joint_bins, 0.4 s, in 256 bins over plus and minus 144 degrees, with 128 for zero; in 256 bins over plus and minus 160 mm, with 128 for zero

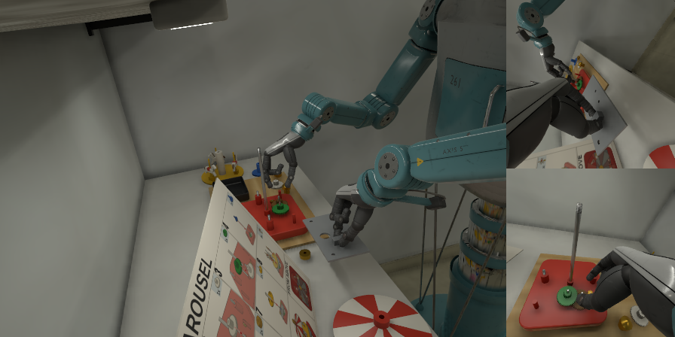R joints 27 19 -31 104 12 -70 64, 540 -110 902, 15 44 -88, 95 -32 0, 18, tips 15 24 124, 16 70 126, 6 43 75. L joints 93 50 -119 114 54 -23 -6, 457 143 902, 37 5 -93, -12 99 0, 3, tips 15 -34 124, 16 -58 125, 6 -45 63. Torso joints 347. Base. Camera 624 678 1338, -3 -90 -44, -99 9 -13

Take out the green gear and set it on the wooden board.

128 127 127 127 127 128 128 48 128 128 128 128 128 128 128 128 128 128 128 128 128 128 128 128 0 128 128 128 128 128 128 128 128 128 128 128 128 128
